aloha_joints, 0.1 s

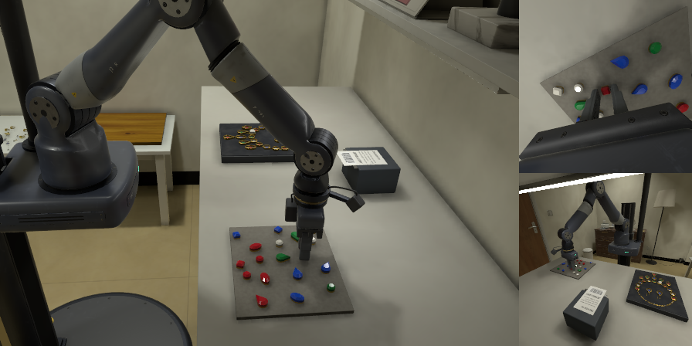R joints 24 56 75 0 49 -15, 535 -213 847, 0 0 -100, -17 -99 0, 23. Torso joints 526. Base. Camera 335 -870 1428, 13 85 -51, 99 -12 4
[0.422, 0.969, 1.310, 0.002, 0.859, -0.255, 0.21, 0.526, 0.000, 0.000, 0.000]

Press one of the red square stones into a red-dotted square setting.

[0.423, 0.971, 1.309, 0.002, 0.860, -0.256, 0.02, 0.526, 0.000, 0.000, 0.000]
